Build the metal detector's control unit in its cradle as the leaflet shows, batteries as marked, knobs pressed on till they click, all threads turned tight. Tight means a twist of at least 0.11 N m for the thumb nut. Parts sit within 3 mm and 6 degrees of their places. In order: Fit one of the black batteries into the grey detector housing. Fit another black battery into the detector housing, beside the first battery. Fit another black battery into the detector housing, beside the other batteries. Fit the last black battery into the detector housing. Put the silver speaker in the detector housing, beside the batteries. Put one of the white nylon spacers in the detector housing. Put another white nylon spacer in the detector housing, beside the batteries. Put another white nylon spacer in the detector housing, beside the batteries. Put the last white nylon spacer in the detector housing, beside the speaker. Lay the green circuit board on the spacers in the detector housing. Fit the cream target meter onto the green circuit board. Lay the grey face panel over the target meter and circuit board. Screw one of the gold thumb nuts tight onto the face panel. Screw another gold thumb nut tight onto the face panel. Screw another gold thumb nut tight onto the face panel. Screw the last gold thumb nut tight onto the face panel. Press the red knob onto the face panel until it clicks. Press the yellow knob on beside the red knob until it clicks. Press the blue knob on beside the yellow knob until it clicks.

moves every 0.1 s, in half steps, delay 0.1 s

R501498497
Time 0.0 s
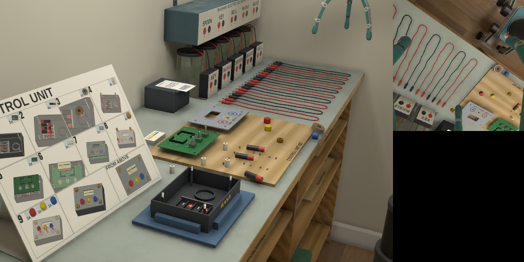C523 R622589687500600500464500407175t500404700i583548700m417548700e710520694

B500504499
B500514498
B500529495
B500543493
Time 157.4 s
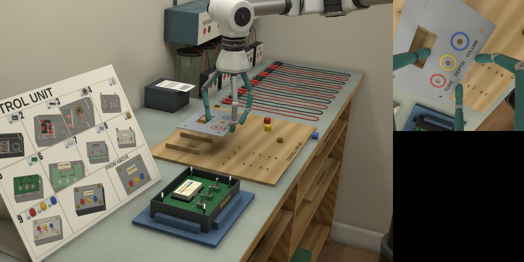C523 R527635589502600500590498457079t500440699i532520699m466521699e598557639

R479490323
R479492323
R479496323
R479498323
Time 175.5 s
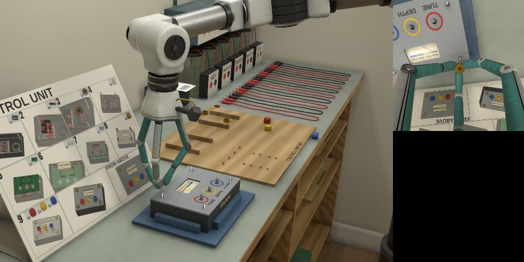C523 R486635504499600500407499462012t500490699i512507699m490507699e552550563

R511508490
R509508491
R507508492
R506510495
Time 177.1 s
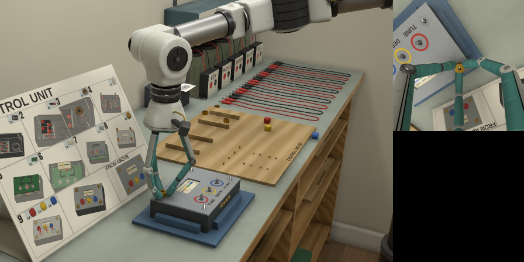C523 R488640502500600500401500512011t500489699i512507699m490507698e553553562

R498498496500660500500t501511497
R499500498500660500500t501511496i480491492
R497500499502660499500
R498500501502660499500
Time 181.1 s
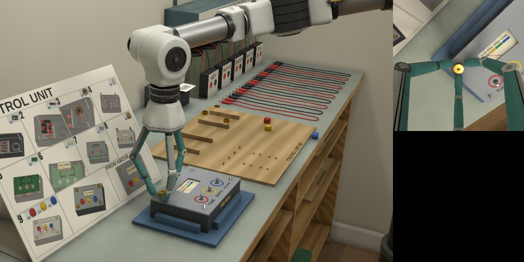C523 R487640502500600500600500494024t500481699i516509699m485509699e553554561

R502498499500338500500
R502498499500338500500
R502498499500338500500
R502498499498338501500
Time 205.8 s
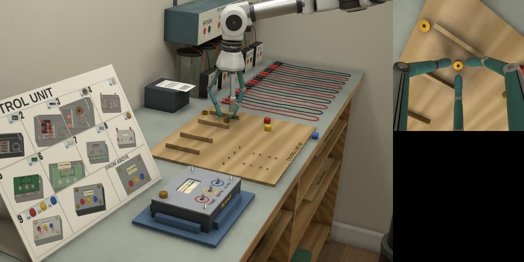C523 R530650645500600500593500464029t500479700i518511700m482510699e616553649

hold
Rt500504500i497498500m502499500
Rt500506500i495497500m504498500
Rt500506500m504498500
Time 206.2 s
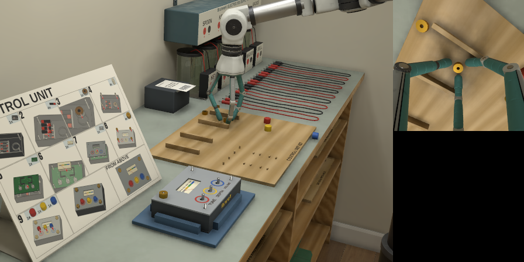C523 R530652645500600500593500464026t500481700i517510700m483510699e616553648

Rt500506500i495497500m504498500
Rt500506500i495497500m504498500
Rt500506500i495497500m504498500
Rt500503499i497498499m502499499
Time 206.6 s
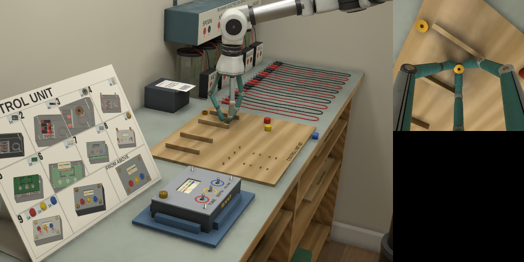C523 R530652645500600500593500464015t500488700i512507700m487508700e616553648

Rt500506497i492495496m508495496
Rt500510495i487492494m513492494
Rt500511496i486492494m515491494
hold
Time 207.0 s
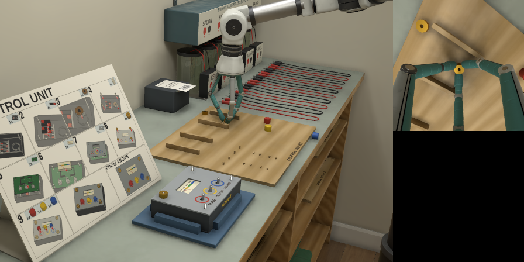C523 R530652645500600500593500464012t500490699i511506699m488508699e616553648

hold
Rm514491495
hold
R501494497
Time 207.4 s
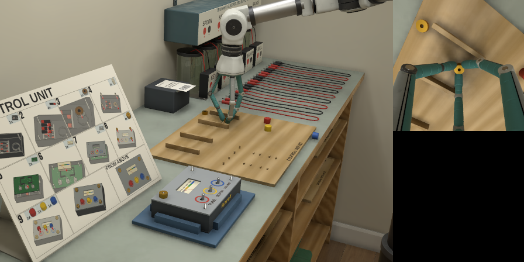C523 R530652645500600500593500464012t500490699i511506699m488507699e616553648

hold
Ri486494495m514491494
hold
hold
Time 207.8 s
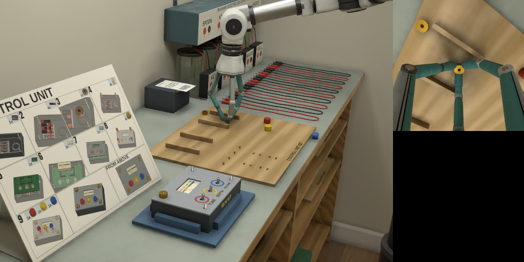C523 R530652645500600500593500464012t500490699i510507699m487507699e616553648

R500474491500494500500
R497450481500484500500
R489436452500452500500
R482440420500420500500
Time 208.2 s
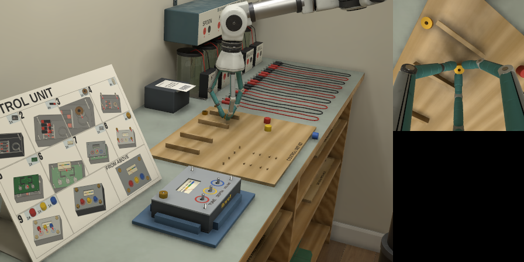C523 R530648644500600500595500468012t500490699i510507699m487507699e616552649

R474452394500394500500
R470462383499382498500
R470468378499376498500
R470472378500376500500
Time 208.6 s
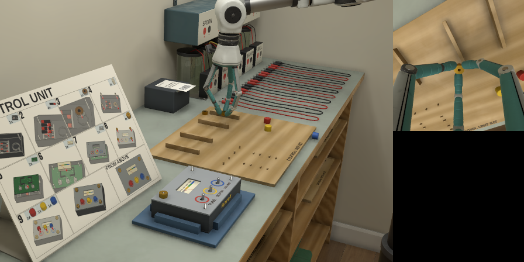C523 R525640628500600500597500524012t500490699i510507699m487507699e612549648

R472476377500374500500
R470478378500376500500t500509497m515492494e441490471
R470478378500376500500
R470480378500376500500
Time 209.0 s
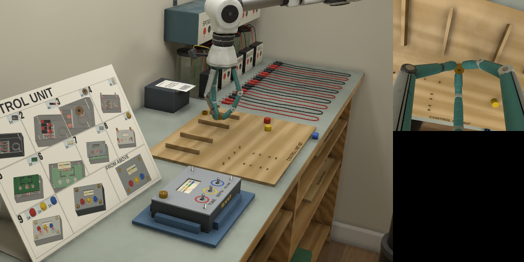C523 R521637609500600500559500581012t500490699i510507699m487507699e603548643

R470484378500374500500
R471486380500374500500
R471488380500376500500
R470490378500376500500
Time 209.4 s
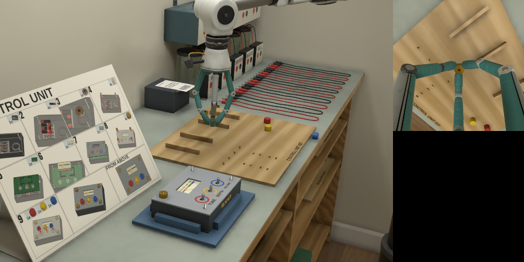C523 R516634590500600500493500600012t500490699i510507699m488507699e591547637

R470492378500376500500
R470494378500374500500
R471496380500374500500
R471498380500374500500
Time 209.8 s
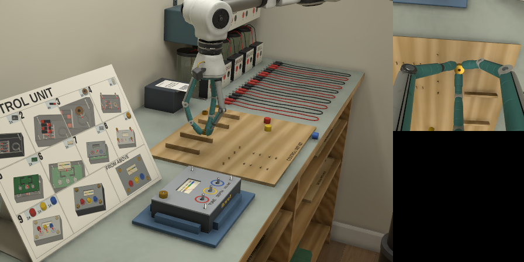C523 R511634571500600500431500572012t500490699i510507699m488507699e580547627

R471500380500376500500
R470502378500376500500
R470504378500376500500
R471504385500380500500
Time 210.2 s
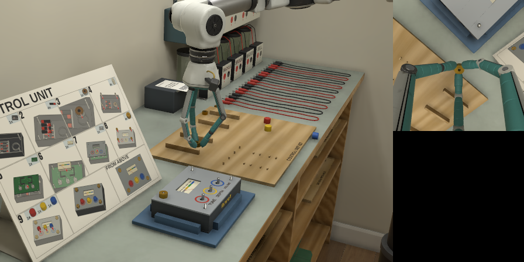C523 R506634552500600500401500511012t500490699i510507699m488507699e569547615

R478504402498398501500
R482504424498422501500
R490502453499452503500
hold
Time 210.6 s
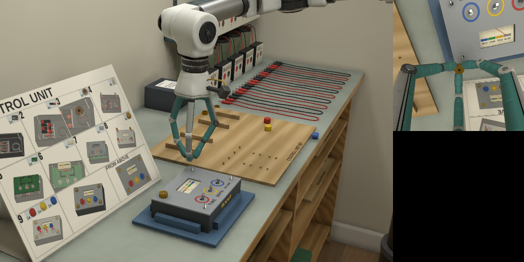C523 R502635537500600500409500458012t500490699i510507699m488507699e562548602

hold
R501498497500498500500
hold
hold
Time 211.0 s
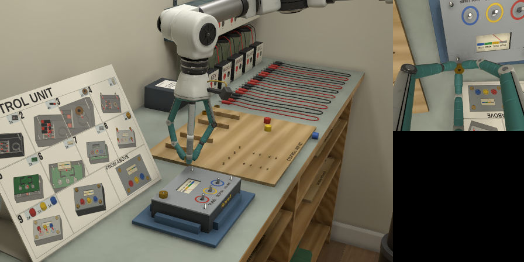C523 R501635535500600500412499452012t500490699i510507699m488507699e561548600

Rt499508498i486494495m516493494
hold
hold
hold
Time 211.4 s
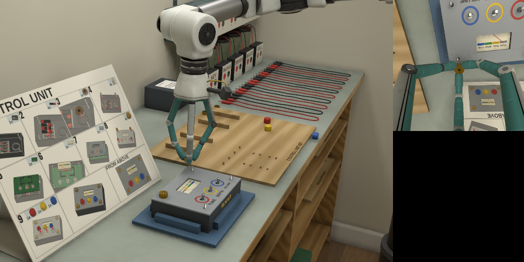C523 R501635535500600500412500452012t500490699i510507699m488508699e561548600

hold
R513506494502500499500
R522510491
R522510491
R514506493
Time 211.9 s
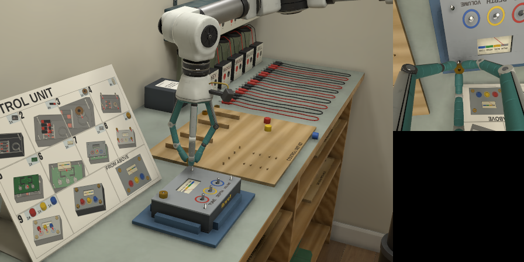C523 R503636535500600500412500452012t500490699i510507699m488508699e561548600

hold
hold
hold
hold
R501500497t499508497m515491494
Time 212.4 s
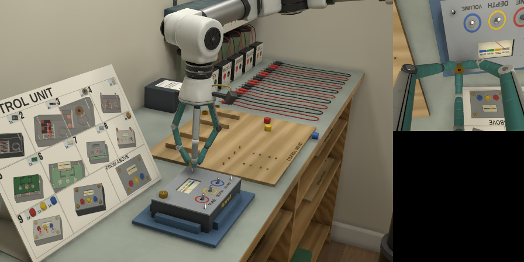C523 R504637534500600500412500452012t500490699i510507699m488508699e561549600

R501504497500498500500
R501508497
R501510497
R501510497500500500500
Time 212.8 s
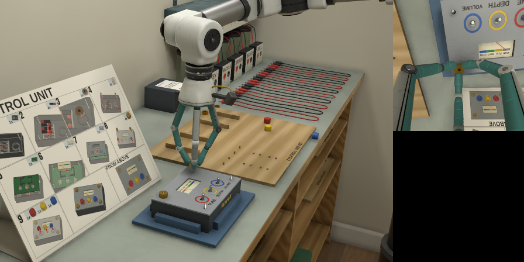C523 R504638534500600500413500451012t500490699i510507699m488507699e561549600

R501512497
R501512497
hold
hold
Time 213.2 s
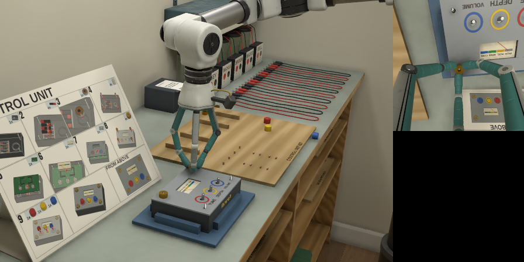C523 R504640534500600500413500451012t500490699i510507699m487507699e561550600

Rt499508497i487494495m517493493
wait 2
R503500496500550500500t499510497i484493494m520490492
R500500496500600500500t499510497i484492494
R500500496500638500500t499510496i483492493
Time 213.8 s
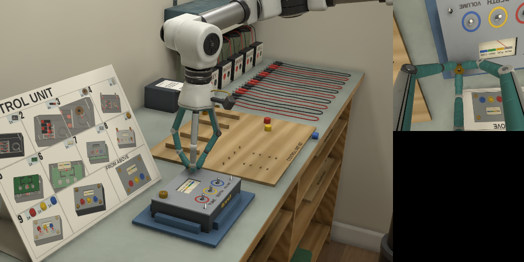C523 R504640534500600500407500462011t500490699i510507699m488508699e561550600

R500500496500654500500t499510496
R498500496500658500500t499510497i483493493
R499500498500660500500t499510497
R499500498502660499500
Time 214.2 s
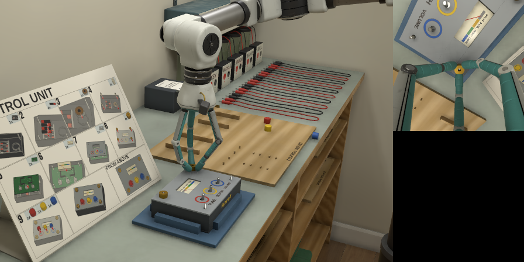C523 R504640534500600500410500543011t500490699i510506699m488508699e562552600

R500500500502662499500
R500500500502662499500t499510497m519488492
R500500500501662502500t499510497i481495494m518487492
R503500501501660502500
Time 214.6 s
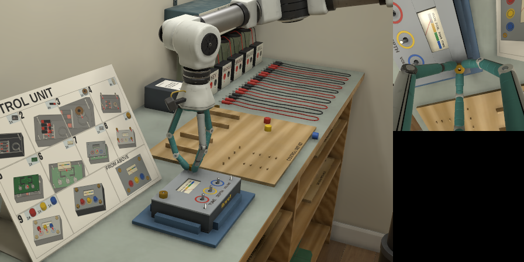C523 R503640534500600500488500599011t500490699i511506699m489508699e562554599

R504500500501660502500
R504500500500660500500
R504500498502662499500
R504500498502662499500
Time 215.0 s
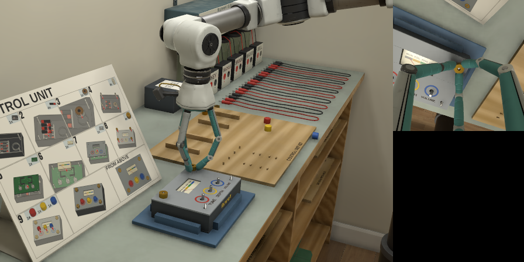C523 R503640534500600500561500579011t500489700i511505699m489507699e563555600

R505500497502662499500
R505500497500660500500t499511496i481497493m517488492
R504500496500660500500
R504500496500660500500
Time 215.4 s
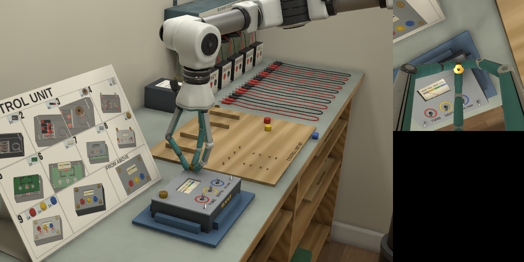C523 R503640535500600500600500502011t500489700i511505699m489506699e563558599

R504500494500660500500
R504500494500660500500
R504500494500660500500
R502500495500662500500
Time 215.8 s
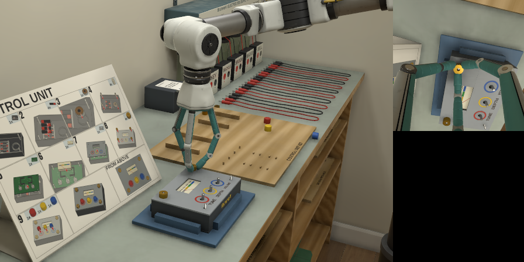C523 R503640535500600500564500423011t500489699i510506699m488505699e564560599

R502500495500662500500t499512496i483495494m519491492
R501500493500662500500
R502500495500652500500
R500500496500610500500
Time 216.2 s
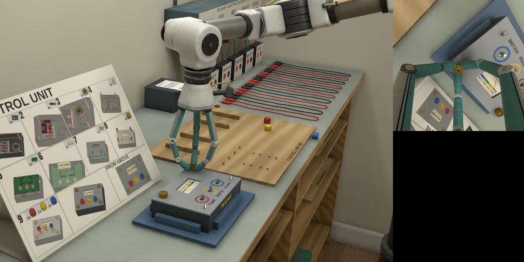C523 R504640535500600500480500402011t500489699i509506699m488506699e565564599

R500500496500562500500
hold
hold
hold
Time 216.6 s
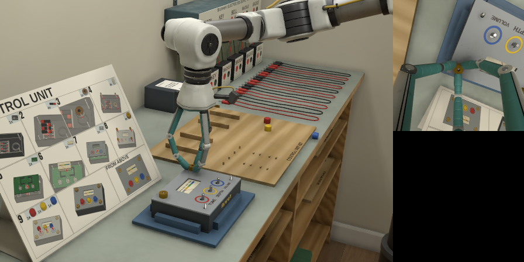C523 R504640534500600500446500416011t500489699i509506699m488506699e565566598

hold
R500498496500450500500t500506498i492497497m510495496
R500498496500400500500t500501500i500500501m500500501
R500496496500360500500t500499500i501500500m500501500
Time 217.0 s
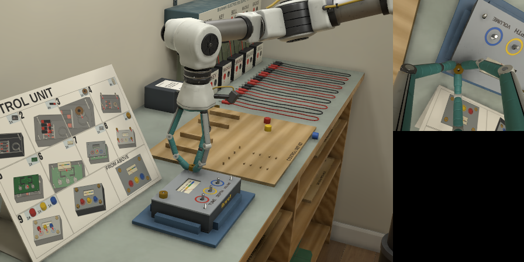C523 R504640534501600500455500411012t500489699i509507699m487506699e565566598

R498498496500344500500t500499500i502501500m500502500
R498498496500340500500t500499499i502501499m499502499
R501498497500340500500t500499500i503502500m498502500
R501498497498340501500t500495499i504502500m497502500
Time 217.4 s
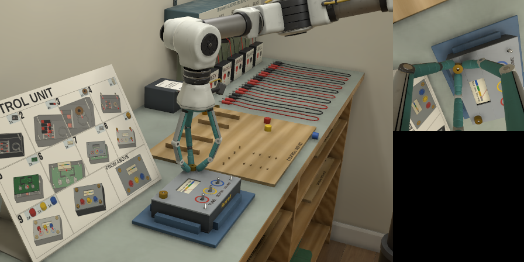C523 R503640534501600500537500407017t500486699i512508699m485508699e564562598

R503498496500338500500t500495500
R501498497500338500500t500496500m500500501
R501498497500338500500t500499500i501500500m501500500
R501498497500340500500t500501500m501500500
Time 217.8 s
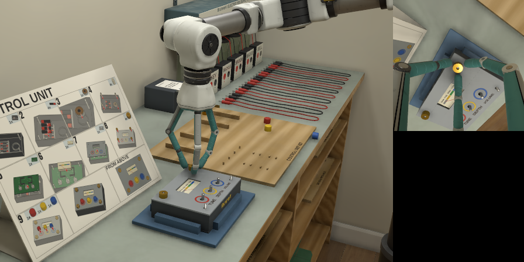C523 R504640534500600500596500471025t500480699i515509699m483509700e563559599

R502498499500340500500
R502498499500340500500i501500500
R502498499500338500500
R501498497499338498500
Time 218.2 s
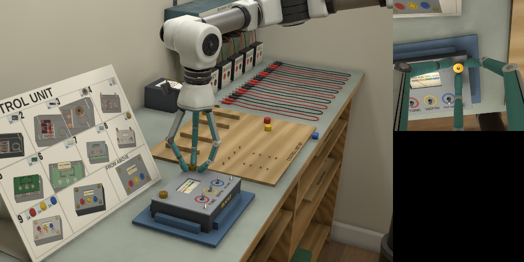C523 R504640534500600501583500556024t500481699i516509699m484509699e563556599

R501498497499338498500
R501500497500338500500
R501498497500338500500
R501498497500340500500
